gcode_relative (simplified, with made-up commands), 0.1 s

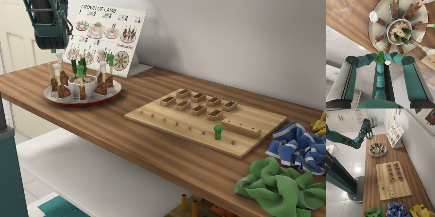R 362 381 1079, -1 -1 -100, 9 -100 1, 19, tips 0 -18 152, 16 9 152, -15 9 152. Base. Camera -402 -833 1415, 68 61 -40, 66 -75 -1

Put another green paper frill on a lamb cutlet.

G91 G1 X-1.4 Y3.7 Z-8.6 A0.0 B0.0 C0.0 S4.6
